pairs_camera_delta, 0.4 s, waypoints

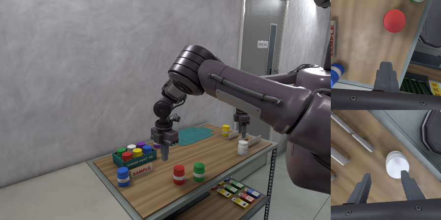R 434 133 1133, 8 96 27, -7 28 -96, 52. L -2 193 812, 2 97 26, 73 16 -66, 0. Base. Camera 553, -2 -97 -26

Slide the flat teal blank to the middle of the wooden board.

R: position x=-7 y=-34 z=+106 rotation rx=+2.8 ry=-10.5 rz=-21.4 | L: position x=+0 y=+0 z=-1 | base forward=+0 left=+0 turn_left=+0.0
